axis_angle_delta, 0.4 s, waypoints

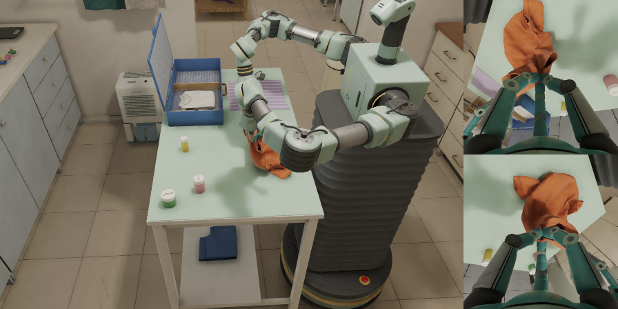R 454 -99 1023, -13 27 -95, -22 93 30, 3, tips 0 -5 148, 8 7 148, -10 8 148. L 453 58 1022, -13 -28 -95, 22 93 -30, 2, tips 0 6 149, 8 -7 149, -8 -7 149. Base. Camera 573 1094 1855, -3 -75 -66, -100 4 -1

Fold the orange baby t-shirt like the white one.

right position: 5.8 0.1 -5.2; rotation: -0.99 -0.01 0.14 2.8; gripper: 0.0; thumb: 0.0 1.0 -0.5; index: -1.1 -0.9 -0.7; middle: 1.1 -0.8 -0.7
left position: 5.9 0.1 -5.1; rotation: 0.99 0.08 -0.11 3.2; gripper: 0.0; thumb: 0.0 -1.3 -0.7; index: -1.4 1.0 -0.9; middle: 1.4 1.0 -0.8
base: 0.0 0.0 0.0
